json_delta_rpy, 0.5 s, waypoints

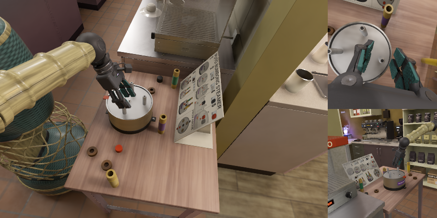R 610 -118 201, 40 -8 -91, -20 -98 0, 50. Camera 710 -580 756, 7 61 -79, 100 1 10

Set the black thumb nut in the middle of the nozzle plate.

{"arm": {"position": {"x": 39.3, "y": 100.3, "z": 20.0}, "rotation": {"roll": -0.8, "pitch": 6.4, "yaw": 11.0}, "grip": 0.43}}
